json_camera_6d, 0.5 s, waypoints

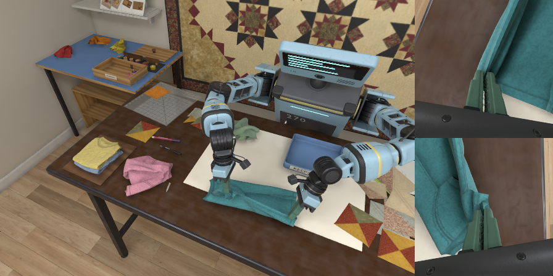R 71 185 981, 13 87 48, -36 49 -80, 3. L 300 272 955, -41 81 42, 18 -38 91, 4. Base. Camera 900, -1 -74 -68
{"right": {"position": [0.071, 0.185, 0.981], "rotation": [0.924, 0.073, -0.376, -0.362, 0.486, -0.795], "gripper": 0.003}, "left": {"position": [0.300, 0.272, 0.955], "rotation": [-0.894, -0.448, -0.008, 0.180, -0.377, 0.909], "gripper": 0.004}, "base": [0.000, 0.000, 0.000]}

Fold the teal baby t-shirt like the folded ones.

{"right": {"position": [0.080, 0.178, 1.020], "rotation": [0.985, -0.098, -0.140, -0.055, 0.594, -0.802], "gripper": 0.000}, "left": {"position": [0.305, 0.266, 0.969], "rotation": [-0.899, -0.437, 0.027, 0.157, -0.263, 0.952], "gripper": 0.006}, "base": [0.000, 0.000, 0.000]}
